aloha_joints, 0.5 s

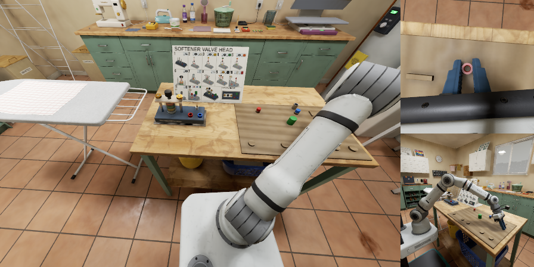R joints 51 38 81 -28 39 -125, 458 -589 23, 2 -50 -86, -100 -6 1, 14. Torso joints 321. Base. Camera 0 147 527, 63 -3 -77, -5 -100 0
[0.882, 0.664, 1.414, -0.496, 0.689, -2.184, 0.13, 0.321, 0.000, 0.000, 0.000]

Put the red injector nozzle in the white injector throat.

[0.834, 0.519, 1.536, -0.453, 0.686, -2.281, 0.00, 0.321, 0.000, 0.000, 0.000]
